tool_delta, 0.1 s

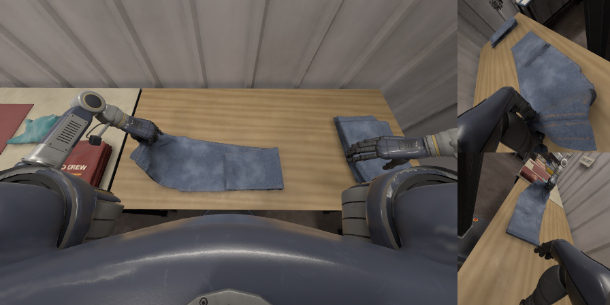R 480 495 181, 0 100 0, -96 0 27, 96, tips 15 -12 123, 21 106 124, 4 107 126, -12 107 122, -28 105 102. L -335 579 303, -13 99 0, -99 -13 0, 7, tips 15 -24 123, 20 -46 124, 5 -46 125, -12 -47 122, -28 -88 109. Base. Head 0 66. Camera 1537, 0 91 41, 100 0 0

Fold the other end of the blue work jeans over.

R500500500t500501500i500501500m500500500r500500499l500500500 L500486479495499500493t502487497i500508496m500504498l500499500 B500500500
